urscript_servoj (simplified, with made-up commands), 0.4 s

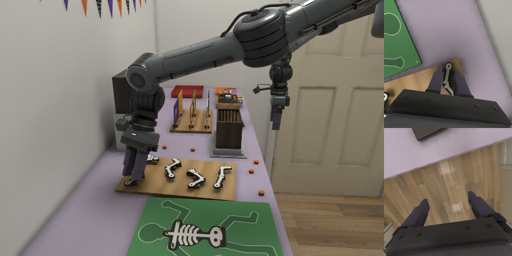R joints 71 4 -108 82 -68 -16 -47, 390 27 23, 0 1 -100, 57 -82 -1, 94. L joints 37 59 -41 49 -66 -40 -19, 431 698 47, -5 38 -93, 99 14 0, 27. Torso joints 574. Base. Camera -149 1039 441, 66 -65 -37, -70 -71 -1
right: servoj([1.2355, 0.0638, -1.8872, 1.4322, -1.1784, -0.2855, -0.8161])
right: rq_move(0)
left: servoj([0.6481, 1.0276, -0.7134, 0.8585, -1.1570, -0.6951, -0.3393])
left: rq_move(181)
set_torso([0.574])
set_base([0.000, 0.000, 0.0000])

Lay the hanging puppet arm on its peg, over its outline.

left: servoj([0.6447, 1.0153, -0.7209, 0.8397, -1.1309, -0.6906, -0.3554])
left: rq_move(254)
set_base([0.000, 0.000, -0.0001])
